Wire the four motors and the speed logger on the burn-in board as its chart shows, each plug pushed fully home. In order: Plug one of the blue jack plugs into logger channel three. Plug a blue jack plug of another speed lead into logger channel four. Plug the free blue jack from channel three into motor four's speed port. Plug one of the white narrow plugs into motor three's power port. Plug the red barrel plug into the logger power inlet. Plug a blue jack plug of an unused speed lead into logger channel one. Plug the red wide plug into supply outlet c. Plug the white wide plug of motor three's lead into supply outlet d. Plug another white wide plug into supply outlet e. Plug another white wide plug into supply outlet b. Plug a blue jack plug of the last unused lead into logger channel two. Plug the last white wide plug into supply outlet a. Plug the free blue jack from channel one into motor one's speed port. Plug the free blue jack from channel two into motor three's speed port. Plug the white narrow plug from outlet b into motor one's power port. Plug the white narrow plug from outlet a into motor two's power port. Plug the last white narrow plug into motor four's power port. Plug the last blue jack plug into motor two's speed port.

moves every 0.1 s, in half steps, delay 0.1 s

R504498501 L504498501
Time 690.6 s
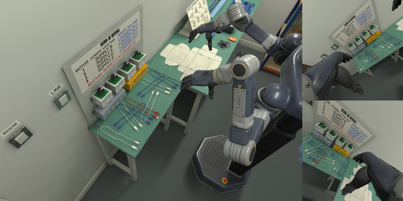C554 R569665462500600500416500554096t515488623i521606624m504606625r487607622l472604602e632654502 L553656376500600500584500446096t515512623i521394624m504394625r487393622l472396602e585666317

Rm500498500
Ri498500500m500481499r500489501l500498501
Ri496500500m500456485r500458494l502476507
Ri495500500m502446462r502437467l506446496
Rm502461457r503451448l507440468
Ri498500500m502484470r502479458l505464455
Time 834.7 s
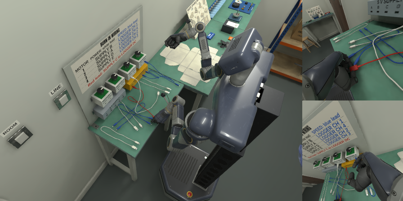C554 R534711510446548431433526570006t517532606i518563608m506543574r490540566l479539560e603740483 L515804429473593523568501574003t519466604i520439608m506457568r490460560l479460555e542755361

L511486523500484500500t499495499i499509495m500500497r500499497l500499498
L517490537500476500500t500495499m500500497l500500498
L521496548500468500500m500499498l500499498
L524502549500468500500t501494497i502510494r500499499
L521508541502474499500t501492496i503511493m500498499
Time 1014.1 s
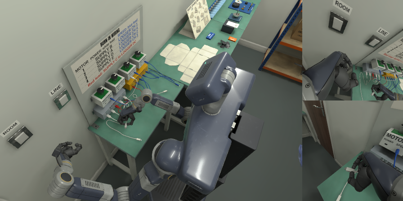C554 R466765394490589455402499521002t518534606i519557608m507545563r490543556l478542551e566757406 L419711340537548580593474473011t517472606i517434608m507457574r490460566l479461560e478738286

R478466499500562500500t501513493i502488492
R481470504500562500500
R483476510500562500500t501514493i501486492
R485478513500562500500
R485480518500562500500
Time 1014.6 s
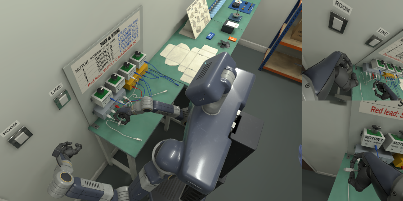C554 R460757395466589468431499572001t517535606i523557608m507545563r490543556l478542551e561756405 L419711340537548580593474473011t517472606i517434608m507457574r490460566l479461560e478738286

R486482520500562500500
R488484523500562500500t503514493i499486491
R487486526500562500500
R488488530498562501500
R487488533498562501500
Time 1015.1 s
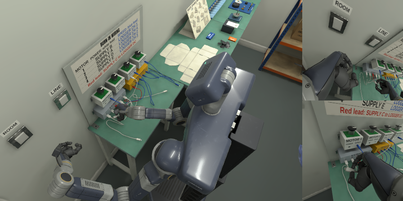C554 R455754402454588490477500597001t517534606i520557609m507545563r490543556l478542551e549753403 L419711340536548580593474473011t517472606i517434608m507457574r490460566l479461560e478738286

R484492537500562500500
R484494540500560500500
R481498539500554500500t503513493i501488492
R480502537500546500500t503508496i501492495r500501499
R480506530500536500500t502506497i498493495
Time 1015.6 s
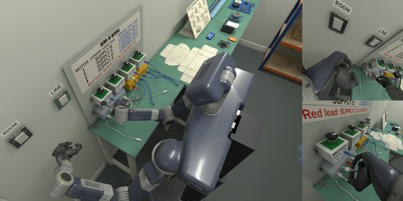C554 R449753414456588517536500593001t518534607i524556609m507545563r490543556l478542551e530742398 L419711340536548580593474473011t517472606i517434608m507457574r490460566l479461560e478738286

R482508524500528500500
R487506517501520502500t502507497i499493496
R492504509501512502500i500494497
R498502504498506501500
hold
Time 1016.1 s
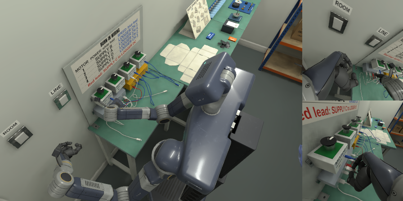C554 R445754418459588524552500586002t520534607i518557608m507545563r490544555l478542551e524737397 L419711340537548580593474473011t517472606i517434608m507457574r490460566l479461560e478738286

hold
R499496505500494496500
R493496508500488488500
R492496509498486485500
R493498508497486488500
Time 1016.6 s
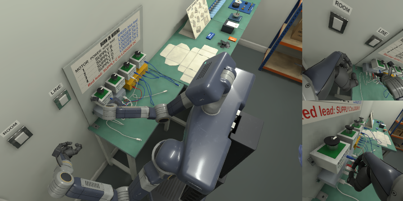C554 R444754419464591521545497589002t520534607i518557608m507545563r490544555l478542551e522735398 L419711340537548580593474473011t517472606i517434608m507457574r490460566l479461560e478738286

R494498506499492494500
R496498505
R498498504
R499498503500500500500
R499498503
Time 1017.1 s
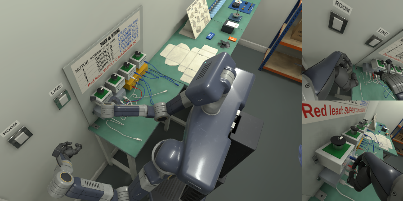C554 R442754420467592519542496591002t520534607i518557608m507545563r490544555l478542551e521734398 L419711340537548580593474473011t517472606i517434608m507457574r490460566l479461560e478738286

R499498503500502500500
R498498504
R497498502500502500500
Rt500509496i502493496
Rt500510495i502491495
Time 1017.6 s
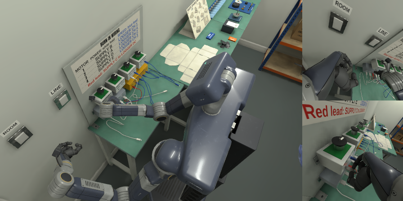C554 R441754421467592520544496590002t519534607i518557608m507545563r490544555l478542551e519732398 L420711340536548580593474473011t517472606i517434608m507457574r490460566l479461560e478738286

Rt500511495i502490494
R501500502t501512494i502488493
Rt501514493i502487492
R501500502501500502500t502520488i504481487r500500501l500500501
R497500499501500506500t503523485i503478482
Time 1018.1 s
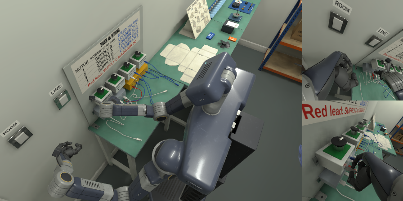C554 R442754421467592520544496590001t519535606i521557609m507545563r490544555l478542551e520732398 L420711340537548580593474473011t517472606i517434608m507457574r490460566l479461560e478738286

R496500500502502508500t504523485i503477482
R495498503506504510500r500500499l501500500
R493496504505504509500t505524484
R490498506
R486498508501502502500
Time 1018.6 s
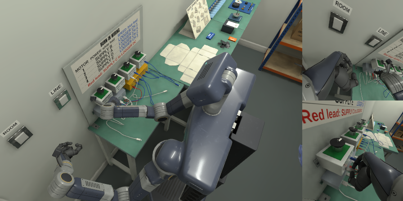C554 R441754421462589524547496588001t517535607i518558609m507545563r490543556l478542551e520733398 L420711340536548580593475473011t517472606i517434608m507457574r490460566l479461560e478738286

R484498509
hold
R488498507t506523484
hold
hold
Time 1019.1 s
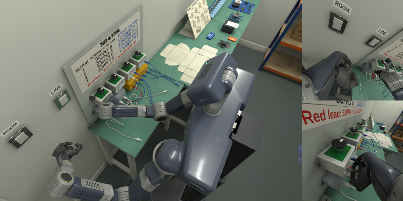C554 R440754422462589525547496588001t514536606i518558609m507545563r490543556l478542551e519732398 L420711340537548580593475473011t517472606i517434608m507457574r490460566l479461560e478738286

hold
hold
hold
hold
hold
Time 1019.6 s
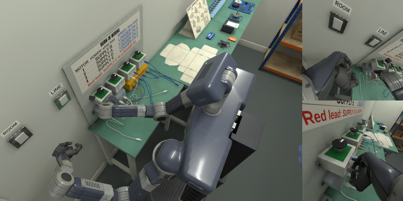C554 R439754422462589525547496588000t514536606i518558609m507545563r490543556l478542551e519732398 L420711340536548580593475473011t517472606i517434608m507457574r490460566l479461560e478738286

hold
hold
R498498501
R501498502
R503498501503504501500
R502498499504510502500
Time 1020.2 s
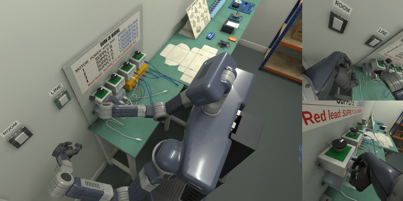C554 R439754422462589526548495587001t514536606i518558610m507545563r490543556l478542551e519732398 L419711340537548580593474473011t517472606i517434608m507457574r490460566l479461560e478738286

R500498500503514505500
R500498500503514505500
R501498502503514505500
R499498503503514505500
R498498504502510503500
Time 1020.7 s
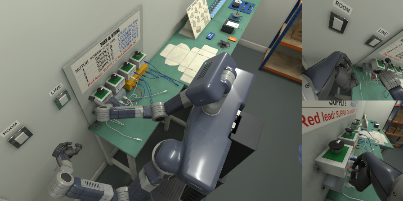C554 R439754422462586533559495580001t514536606i518558610m507545563r490543556l478542551e517729396 L420711340536548580593474473011t517472606i517434608m507457574r490460566l479461560e478738286

R495498503501506502500
R494496506499504503500
R491496508499504503500
R489496509
R487498510500502500500
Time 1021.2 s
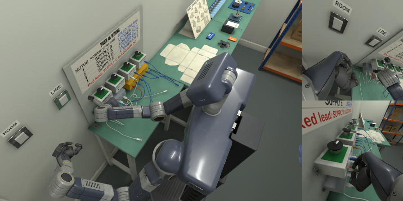C554 R439754422463586535563495578001t513536606i518559610m507545563r490543556l478542551e515727395 L420711340536548580593475473011t517472606i517434608m507457574r490460566l479461560e478738286

R487498510500502500500
R487498510
hold
hold
hold
